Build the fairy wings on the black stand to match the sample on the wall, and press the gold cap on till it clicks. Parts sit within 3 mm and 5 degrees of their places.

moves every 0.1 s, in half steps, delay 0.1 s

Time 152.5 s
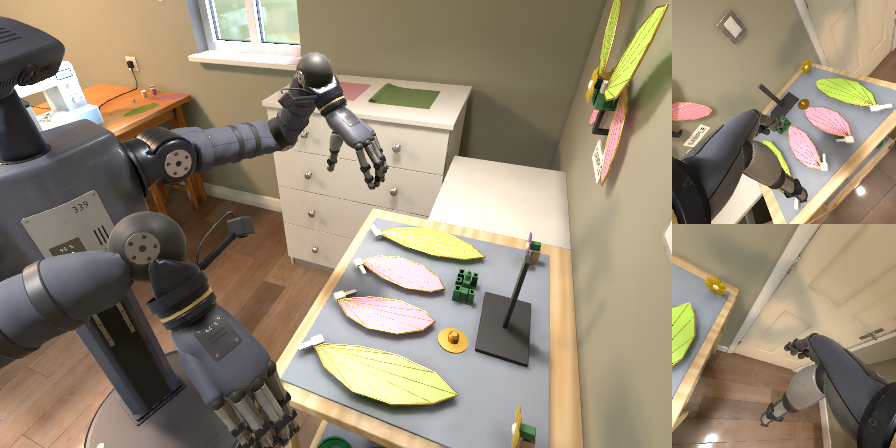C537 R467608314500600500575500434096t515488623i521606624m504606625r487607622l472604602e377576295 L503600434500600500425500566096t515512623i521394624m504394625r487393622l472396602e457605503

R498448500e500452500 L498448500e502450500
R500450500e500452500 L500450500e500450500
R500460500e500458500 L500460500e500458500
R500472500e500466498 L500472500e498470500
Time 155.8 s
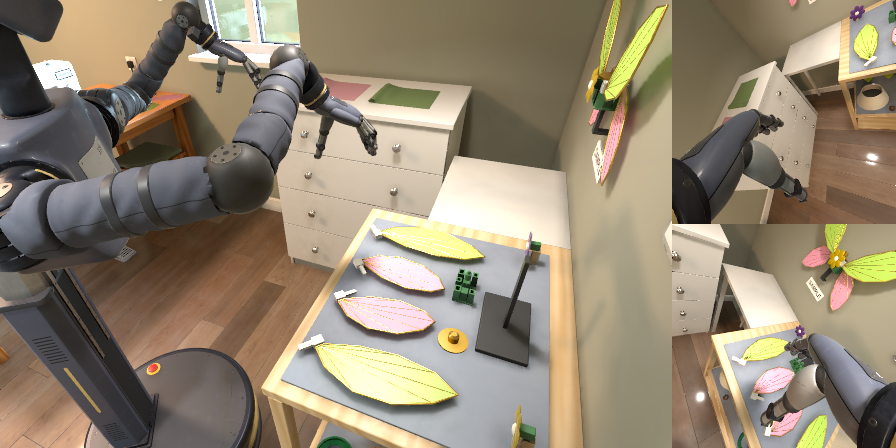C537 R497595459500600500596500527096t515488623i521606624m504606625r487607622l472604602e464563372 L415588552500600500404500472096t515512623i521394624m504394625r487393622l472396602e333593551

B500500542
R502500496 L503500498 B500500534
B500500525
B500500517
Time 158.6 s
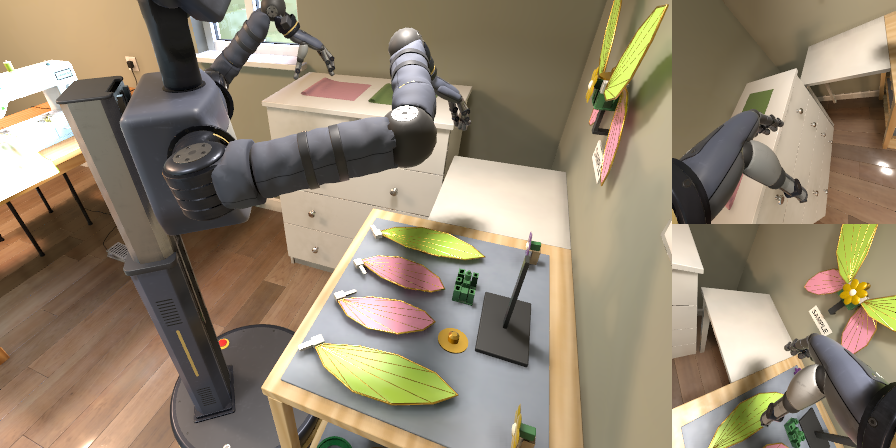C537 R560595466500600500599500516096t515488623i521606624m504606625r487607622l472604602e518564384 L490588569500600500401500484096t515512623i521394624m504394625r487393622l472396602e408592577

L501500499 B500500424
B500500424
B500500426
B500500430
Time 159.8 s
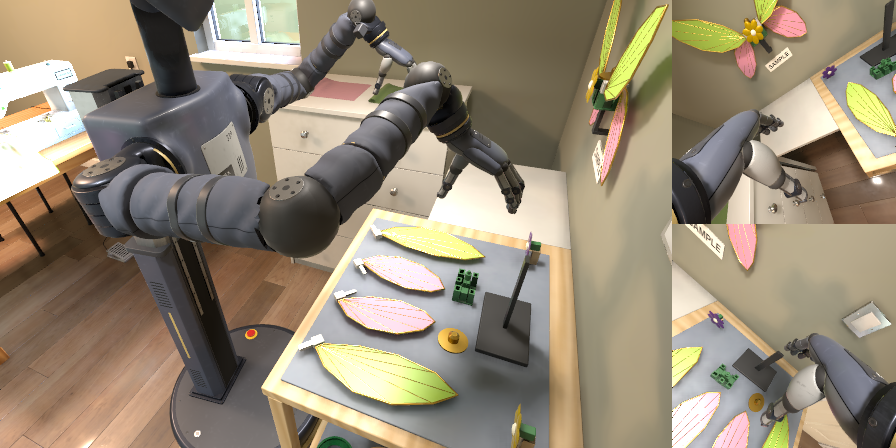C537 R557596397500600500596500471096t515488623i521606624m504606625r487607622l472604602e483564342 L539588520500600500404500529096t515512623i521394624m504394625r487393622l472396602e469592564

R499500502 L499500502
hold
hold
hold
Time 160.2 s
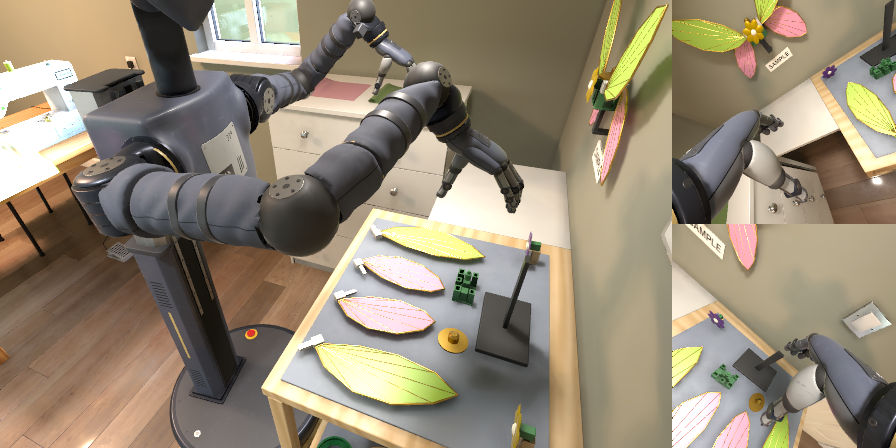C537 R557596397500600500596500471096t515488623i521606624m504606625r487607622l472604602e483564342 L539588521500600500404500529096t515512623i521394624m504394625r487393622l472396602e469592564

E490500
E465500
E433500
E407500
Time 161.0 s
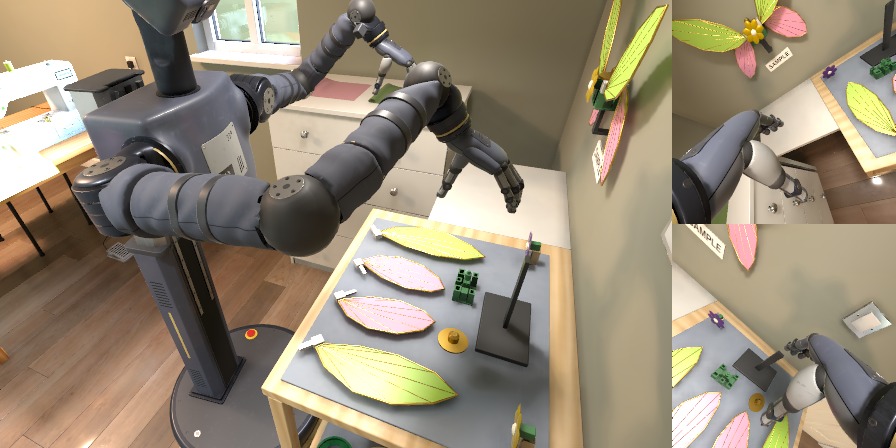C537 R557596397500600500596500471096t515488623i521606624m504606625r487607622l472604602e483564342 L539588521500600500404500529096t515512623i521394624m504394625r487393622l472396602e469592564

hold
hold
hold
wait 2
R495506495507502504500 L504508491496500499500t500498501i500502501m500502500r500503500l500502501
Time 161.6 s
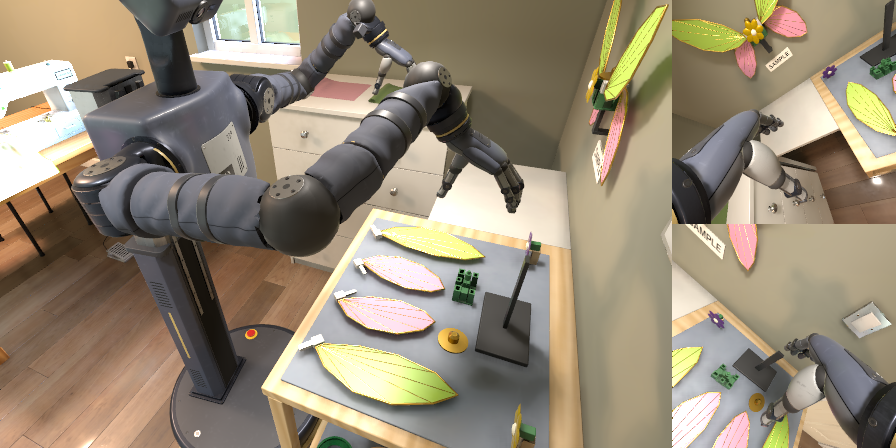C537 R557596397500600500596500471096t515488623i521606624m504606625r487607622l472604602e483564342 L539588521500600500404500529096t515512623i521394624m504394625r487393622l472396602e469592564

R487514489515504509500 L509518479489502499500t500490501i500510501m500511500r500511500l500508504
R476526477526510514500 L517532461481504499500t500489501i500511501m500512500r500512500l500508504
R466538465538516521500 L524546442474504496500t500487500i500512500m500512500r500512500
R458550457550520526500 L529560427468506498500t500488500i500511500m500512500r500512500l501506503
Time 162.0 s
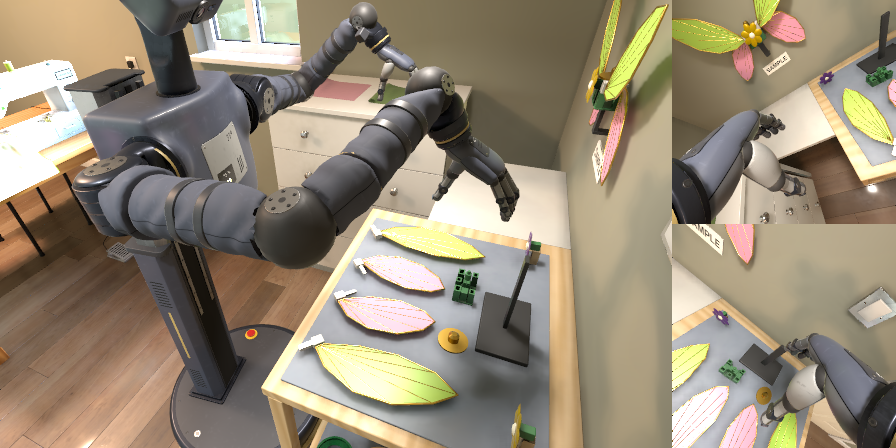C537 R552601394490598520593516466096t515488623i521606624m504606625r487607622l472604602e480570335 L543595512501599487405505530078t515500624i521407626m504406625r488406622l472404606e468597563

R453554454557524529500 L530566416465508499500t500488500i500511500m500512500r500512500l501512503
R451556455559528528500 L530566410467510500500t500493500i500503500m500502500r500506500l500509502
R450556457558532526500 L528562406471508501500t501482499i500508500m500504500r500504500l500507501
R453554461556534525500 L522556408478506502500t500497500i500502500m500502500l500502500
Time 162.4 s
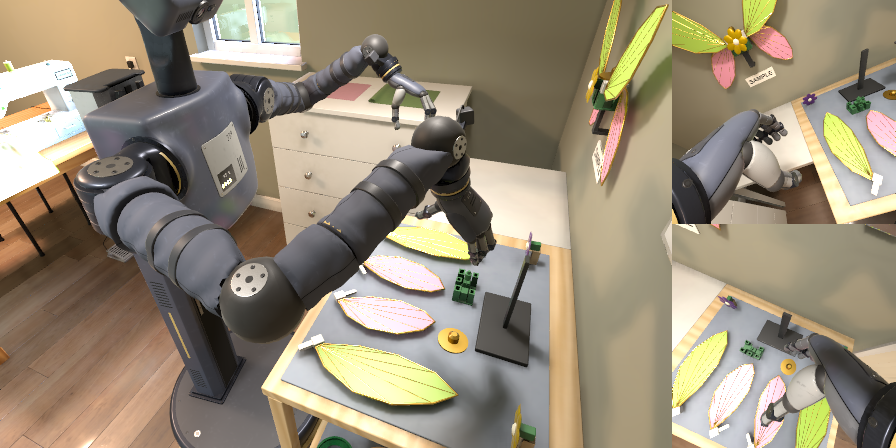C537 R541612386481576562578550462096t515488623i521606624m504606625r487607622l472604602e467585320 L549609492498593464407512535055t515486624i521417626m504415625r488417622l472415609e470603561

R455552462556534525500 L518552409484504500500t501485498i500510499m500508499r500501500
R456550464557536522500 L518548409488502501500t499507500i500499500m500502500e543524473
R458550465557538520500 L517546405494500501500e554550453
R461548469555538521500 L517544399500498502500e564564434
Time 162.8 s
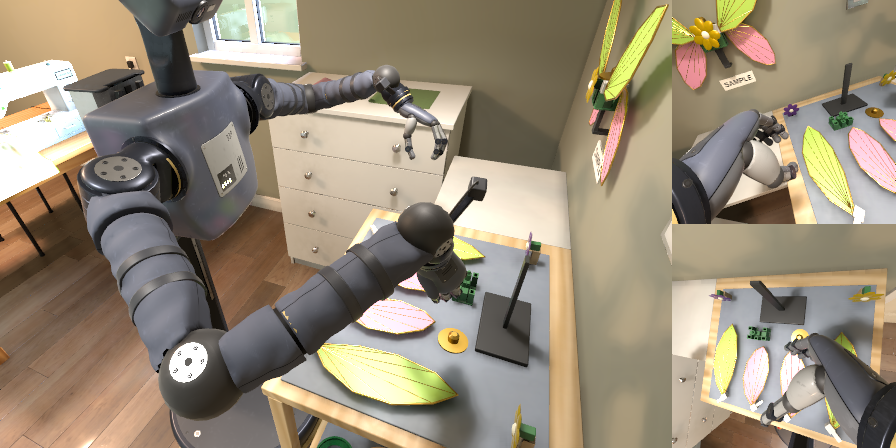C537 R533621380490545589560574469096t515488623i521606624m504606625r487607622l472604602e448599309 L552618475496590456408513536045t515481624i521421625m504420625r488418622l473416609e479608555

R463546470553540521500 L518544392506498500500m500499500
R464544474553540521500 L521546389512498499500
R467540477553540521500 L521546389516498500500
R470538481554542523500 L524546391522498498500
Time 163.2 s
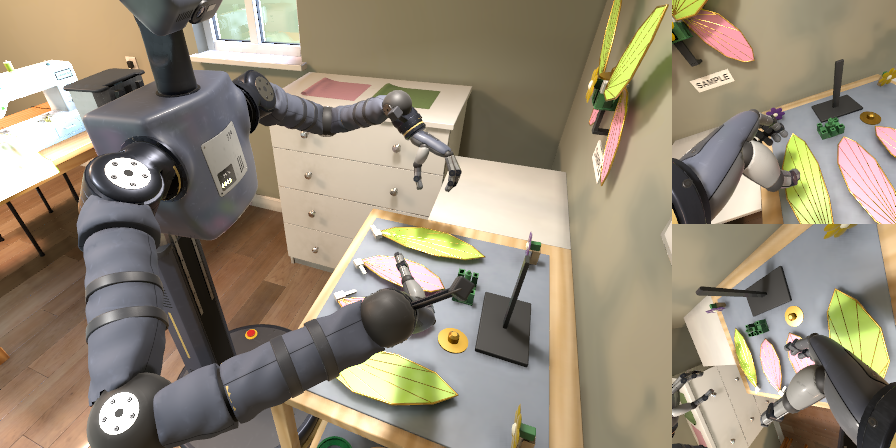C537 R525630374518502598537592491096t515488623i521606624m504606625r487607622l472604602e429608305 L557630448495593464407509536054t515488624i521419626m504419625r488418622l473416609e494620535

R473536484554542523500 L525546390526500495500
R476532486554540523500 L527546390528502495500
R479528489552540524500 L528546392530504494500
R482526492552540526500 L528548400528504495500
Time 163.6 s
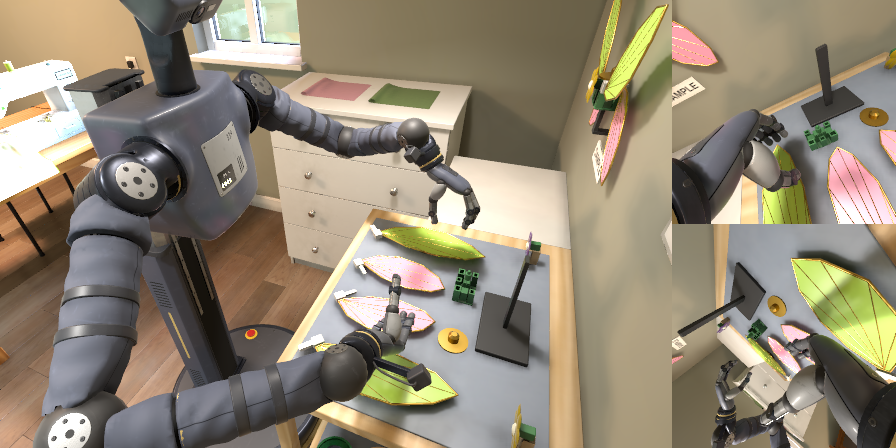C537 R521636370550471582522595520096t515488623i521606624m504606625r487607622l472604602e415613305 L563640425497599484408503538054t515488624i521419626m504419625r488418622l473416609e507624509

R484522496552538526500 L525552413526504495500
R489518499553538528500 L519552437519504495500
R492514500551538530500 L512546460513502495500
R492508502552536532500 L506538482
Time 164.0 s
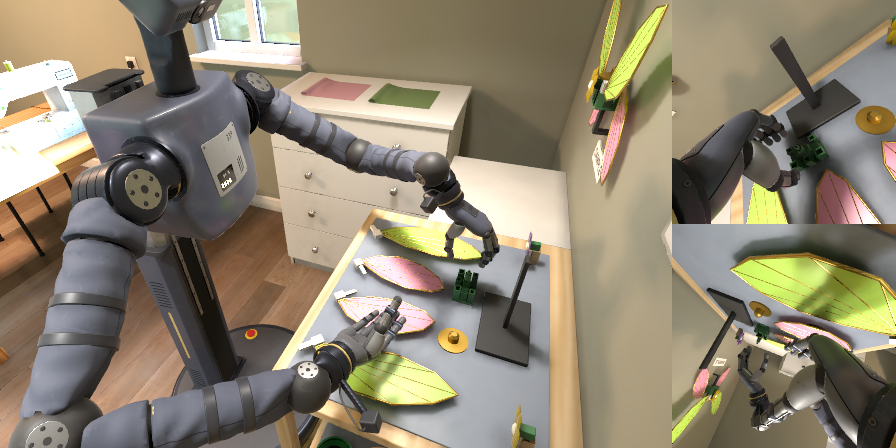C537 R520640368578459548512585552096t515488623i521606624m504606625r487607622l472604602e405618308 L567651410500600499409500541054t515488624i521419626m504419625r488418622l473416609e511623492

R495504503552534532500 L501526496
R497504505550532535500 L501514504500500500500
R500500506549532537500
R501498506549532539500
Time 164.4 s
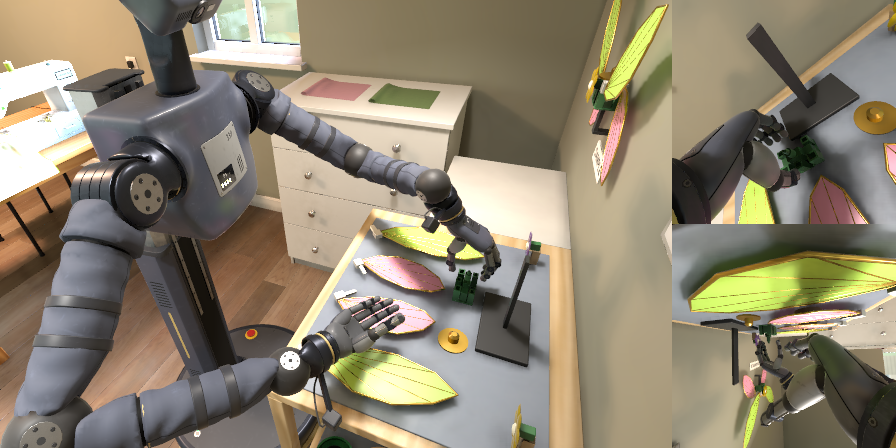C537 R520641367595471511509562578096t515488623i521606624m504606625r487607622l472604602e402620309 L567655410500600500409500541054t515488624i521419626m504419625r488418622l473416609e510624491

R501494506550530541500 L500500500
R501492506548528543500
R499490504547526546500
R499490502545526546500e532468481
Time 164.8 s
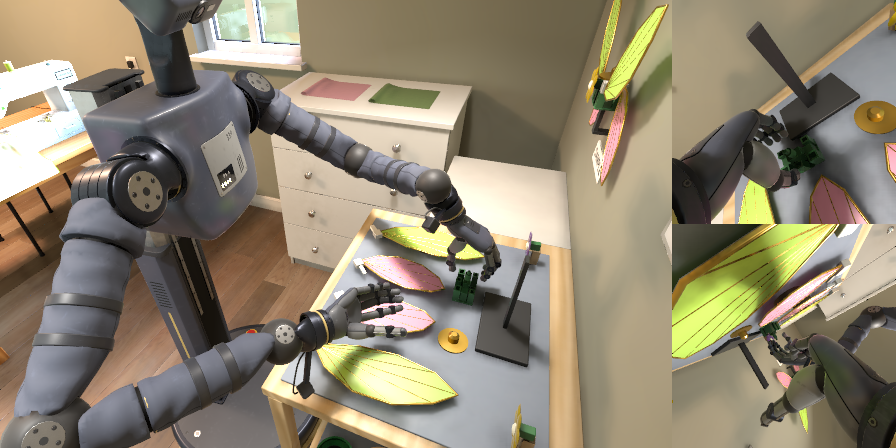C537 R520641367599505485513533593096t515488623i521606624m504606625r487607622l472604602e407614306 L567655410500600500409500541054t515488624i521419626m504419625r488418622l473416609e510624491

R497490503543526549500e531474486
R492490502542524551500
R490490501541524554500
R485490500539524554500
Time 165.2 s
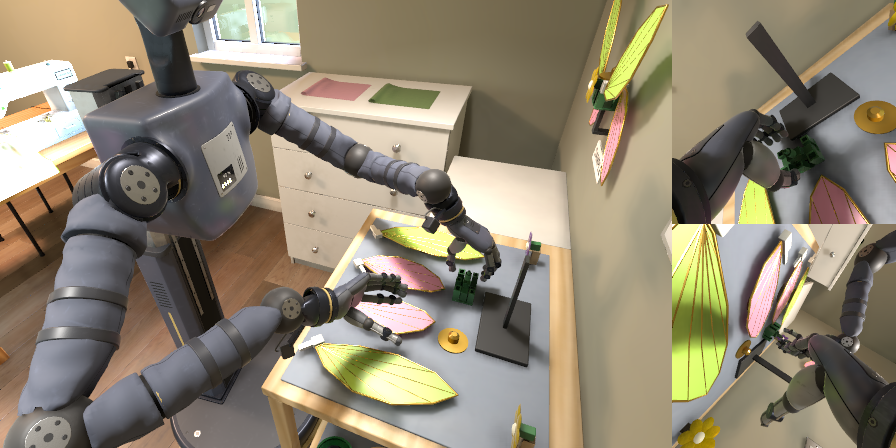C537 R518640367584547475524510597096t515488623i521606624m504606625r487607622l472604602e414608303 L567655410500600500409500541054t515488624i521419626m504419625r488418622l473416609e510625491

R481492499537524555500
R476496496537524557500
R472498495536522559500
R465500492534522559500
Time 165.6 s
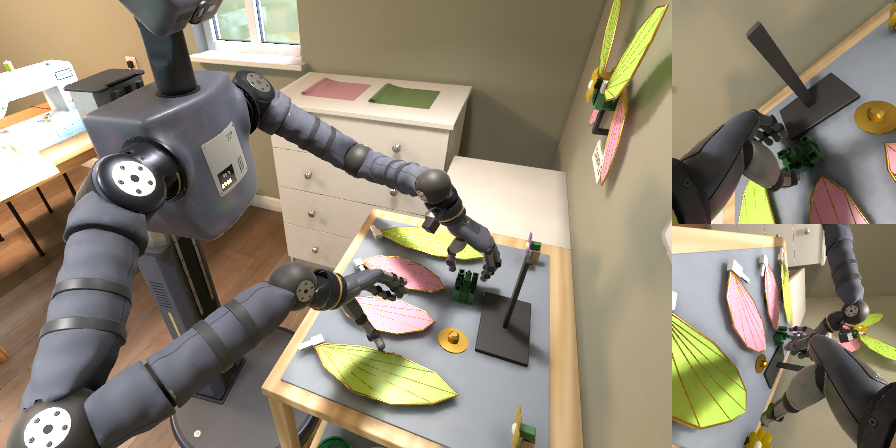C537 R512641366552583480540497592096t515488623i521606624m504606625r487607622l472604602e419602301 L567655410500600500409500541054t515488624i521419626m504419625r488418622l473416609e510625491

R459500492532520560500
R458502490528516555500
R463506491525514549500
R471506493518510537500
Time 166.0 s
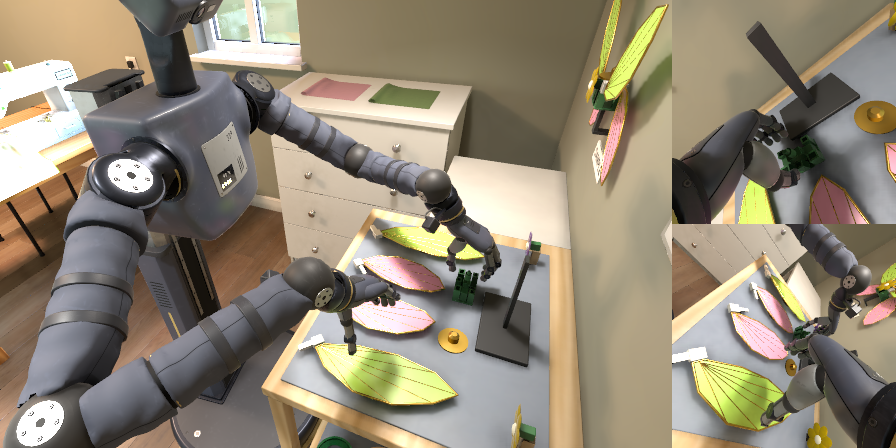C537 R503642365516599494551497586096t515488623i521606624m504606625r487607622l472604602e420599301 L567655410500600500409500541054t515488624i521419626m504419625r488418622l473416609e510625491

R481504497512504522500
R491502498505502511500
R498502500
hold
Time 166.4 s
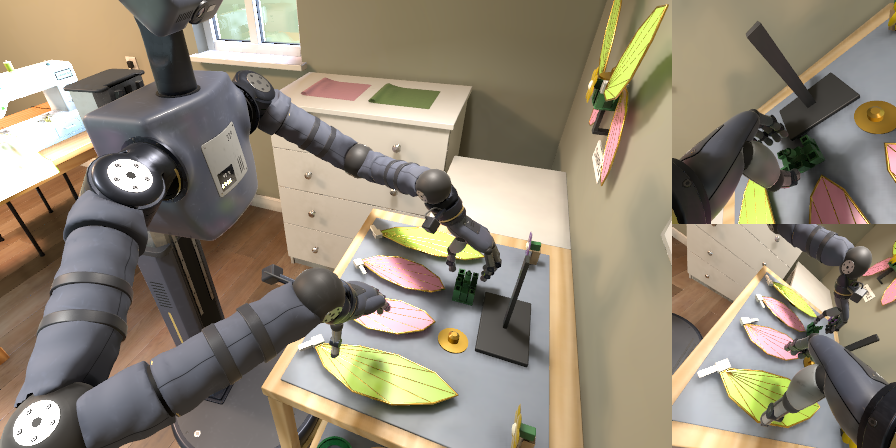C537 R499643364501600501555498584096t515488623i521606624m504606625r487607622l472604602e420599301 L567655410500600500409500541054t515488624i521419626m504419625r488418622l473416609e510625491

hold
hold
L500506500
L498514500
L498526500500502500500
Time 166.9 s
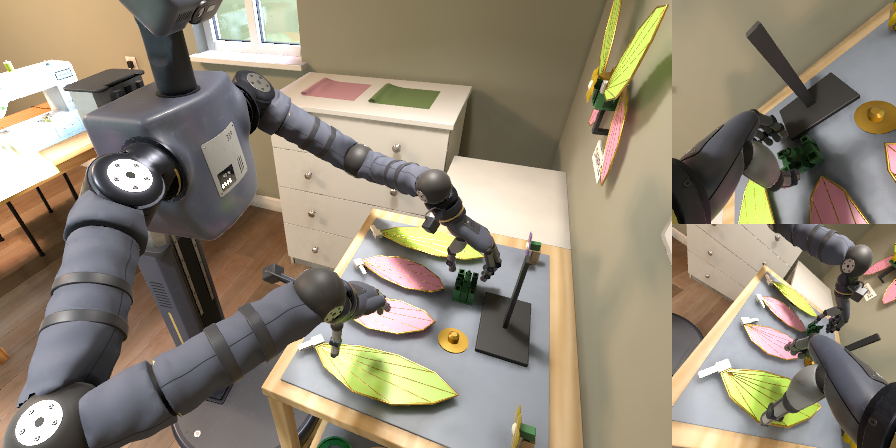C537 R499643365501600501555499584096t515488623i521606624m504606625r487607622l472604602e420599301 L567656410500600500409500541054t515488624i521419626m504419625r488418622l473416609e510625491

L500532500
L500530500
L498524499
L498516500
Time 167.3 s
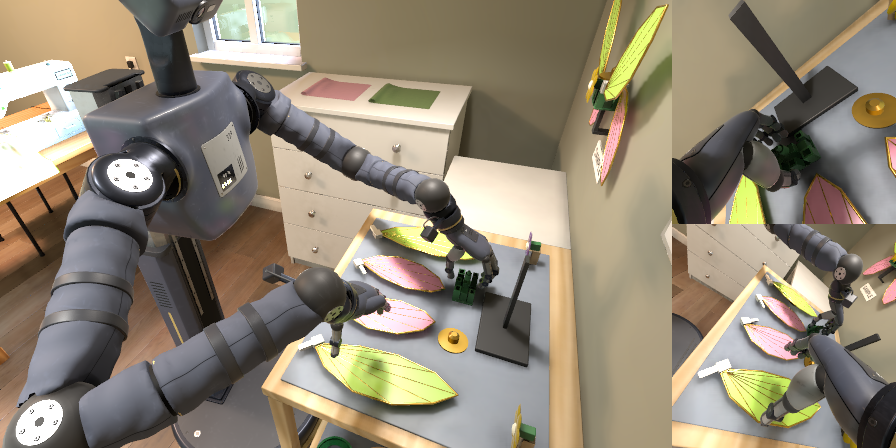C537 R499643365501600501555499584096t515488623i521606624m504606625r487607622l472604602e420599301 L567663410500600500409500542054t515488624i521419626m504419625r488418622l473416609e508627491

L500506500
hold
hold
Lt500495500i500504500m500504500r500504500l500504500
Li500505500m500505500r500505500l500505500
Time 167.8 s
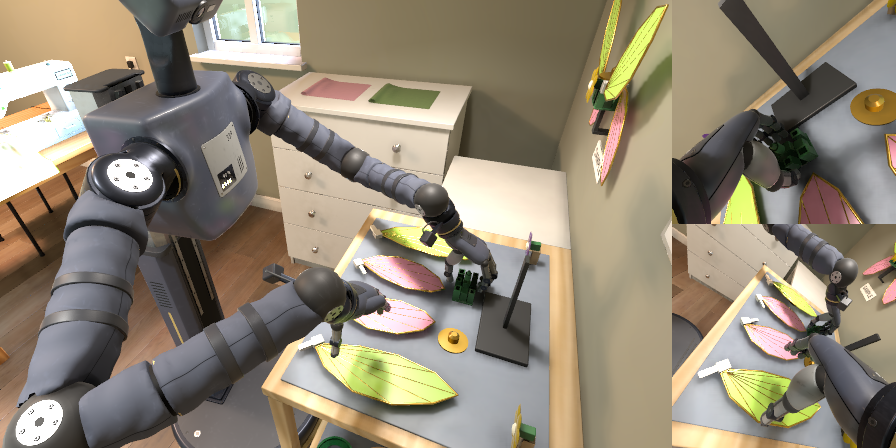C537 R499643365501600501555499584096t515488623i521606624m504606625r487607622l472604602e420599301 L567663410500600500409500542052t515487624i521420626m504420625r488419622l473417609e508628491

Lt500495500i500505500m500505500r500505500
Lt500496500i500506500m500505500r500505500l500505500
Lt500496500i500506500m500505500r500505500l500505500
Lt500501500i500506500m500505500r500500499l500505500
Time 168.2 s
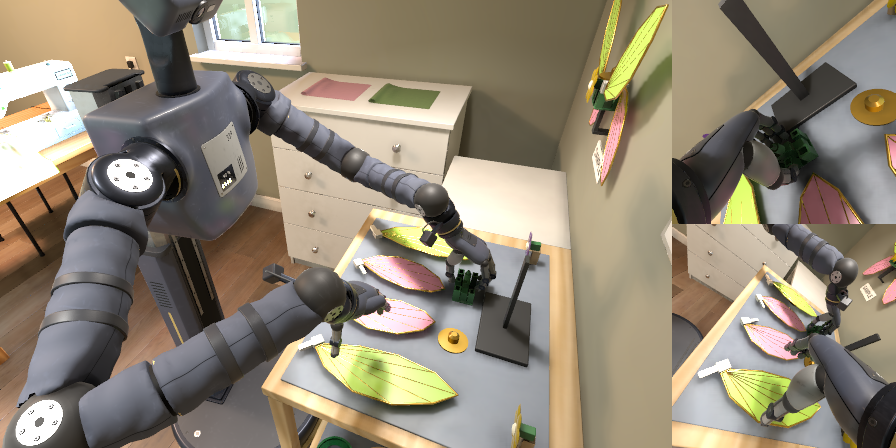C537 R499643365501600501555499584096t515488623i521606624m504606625r487607622l472604602e420599301 L567663410500600500409500542040t515482624i521427626m504427625r487424622l473424609e508628491

Li500506500m500505500r500499500l500505500
Li500506500m500505500l500505500
Li500506500m500505500l500505500
Li500506500m500505500l500505500
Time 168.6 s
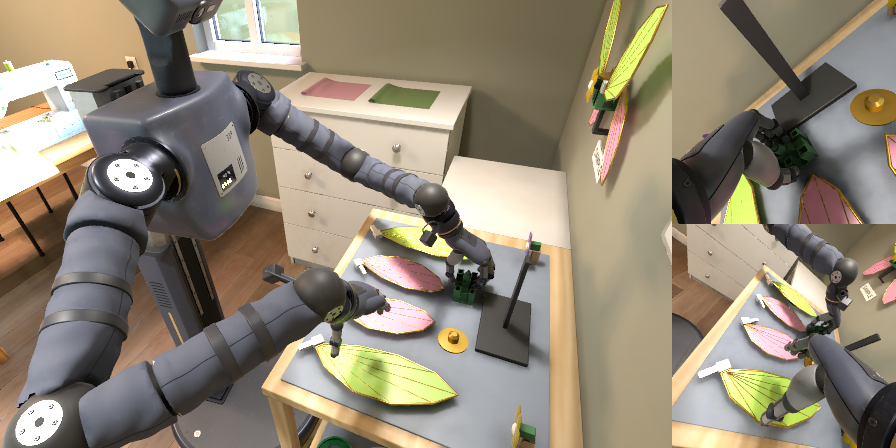C537 R499643365501600501555499584096t515488623i521606624m504606625r487607622l472604602e420599301 L567663410500600500409500542034t515483624i521435626m504433625r487423622l472430609e508628491

Li500506500m500505500l500505500
Li500506500m500505500l500505500
Li500501499m500505500l500505500
Li500500499m500505500l500505500
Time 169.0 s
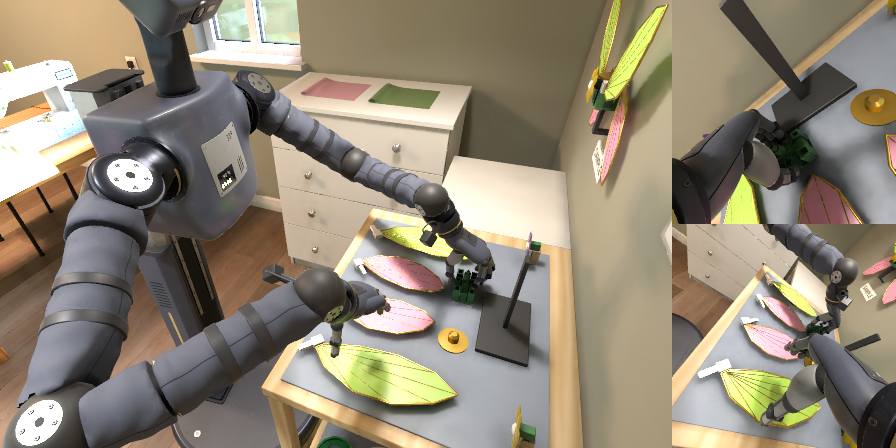C537 R499643365501600501555499584096t515488623i521606624m504606625r487607622l472604602e420599301 L567663410500600500409500542030t515484624i521440626m504439625r487423622l472436609e508628491

Lt501495500i500504499m500500499r500501500l500507500
Lt501489499i500507499m500500499
Lt501485498i500509498m500502499r500502500
Lt501485498m500503499
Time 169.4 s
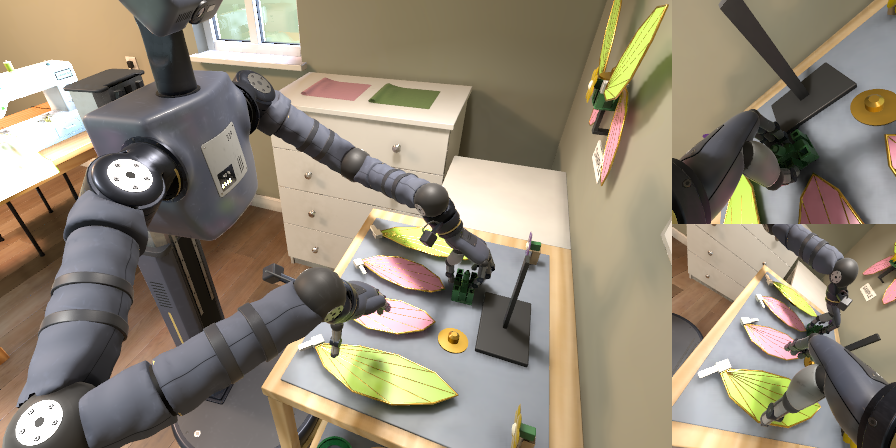C537 R499643365501600501555499584096t515488623i521606624m504606625r487607622l472604602e420599301 L567663410500600500409500542028t515483624i521440626m504439625r487424622l472444609e508628491

Lt501485498i499511497m500505499r500502499l500502500
Lr500502499
hold
Lt501484497m500503498r500501500
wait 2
Rt500497499i500504498m500502499
Rt499489495i500513494m500508496r500505498l500502499
Rt498482490i500519488m500517490r500512493l499507495
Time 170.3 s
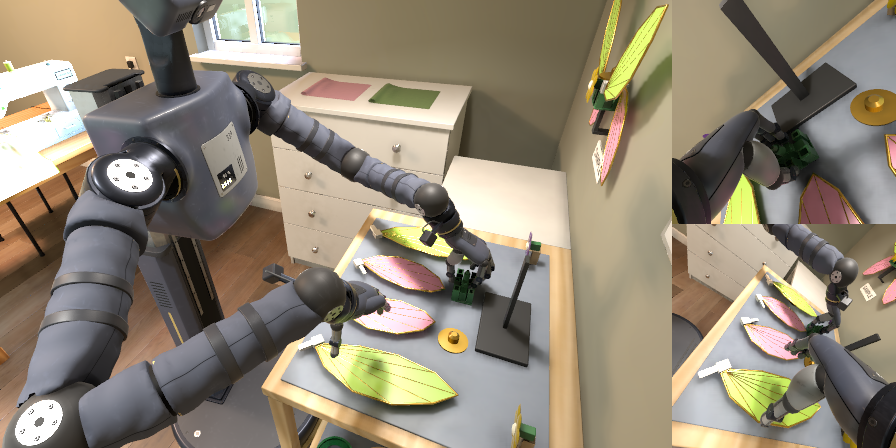C537 R499643365501600501555499584096t514481620i521613621m504612623r487610620l472606601e420599301 L567663410500600500409500542027t515483624i521441626m504440625r487425621l472446609e508628491

Rt502481486i500520485m500517487r500519487l498515488
Rt503486488l498516485
Rt501493493i500507493m500509492l499511489
Rt497498497r500506494
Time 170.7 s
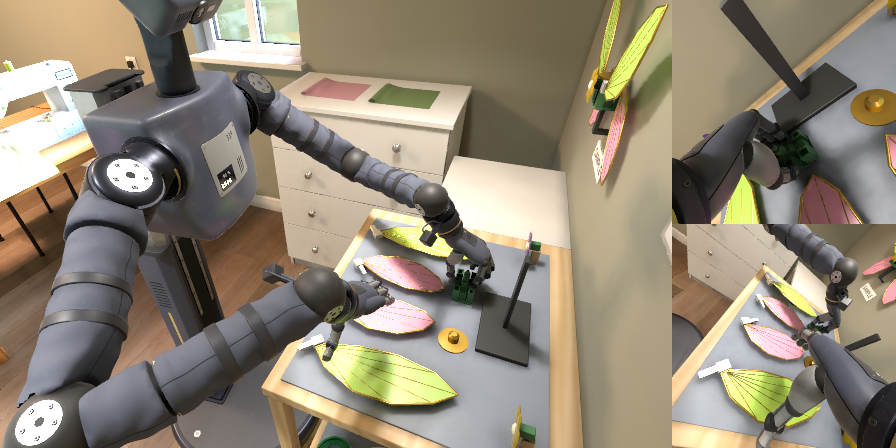C537 R499643365501600501555499584096t516464607i521629608m504627610r487626609l470620590e420599301 L567663410500600500409500542027t515483624i521441626m504440625r487425621l472446609e508628491

Rt499499499l499504496
Rt500503503i500495504m500496504r500495504l501495505
R504502507t501511509i500488510m500488510r500489509l501488510
R509502520t500512509i500488510m500488510r500489509 L500496500
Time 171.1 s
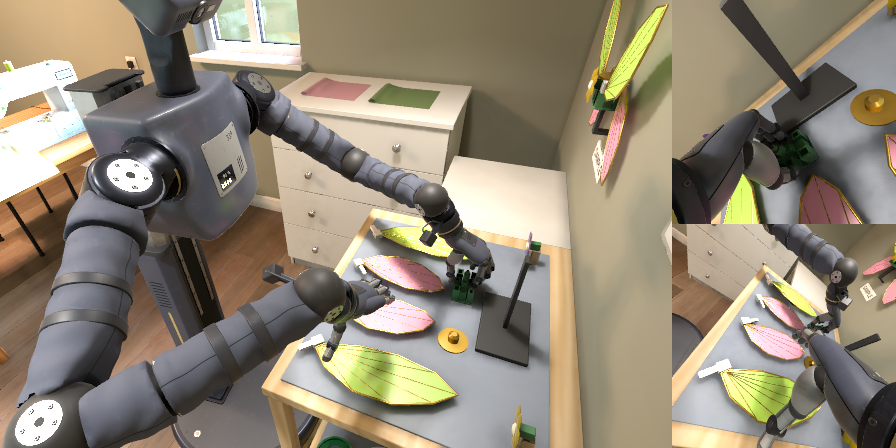C537 R499643365501600501555499584096t515468610i521625612m504625613r487624611l471615595e421600301 L567663410500600500409500542027t515482624i521441626m504440625r487425621l472446609e508628491

R518506539t500511507i500487509m500487509r500488508l501495504 L500484500
R526508553t500506504i500488507m500488507r500490507l500497503 L502470500
R534510568t500504502i500494503m500494503r500495503 L504452493e517476494
R538510577t500503502i500496502m500496502r500496502 L504436484e523468484
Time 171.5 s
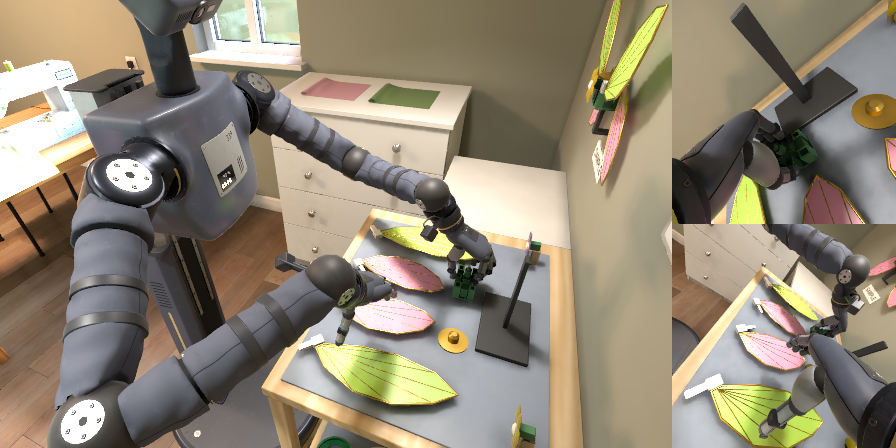C537 R506645379501600501555499584096t515480618i521610622m504610623r487611619l472607601e432605305 L568655409500600500409500542027t515482624i521441626m504440625r487425621l472446609e510625491

R539512581t500505503r500498501 L507420471i499512495m500503499e527462468
R539512581t500501501 L509410463500502500500
R539512581t500502500i500496502m500497501 L511402456
R539512581t500502501i500501500m500501500 L513398453
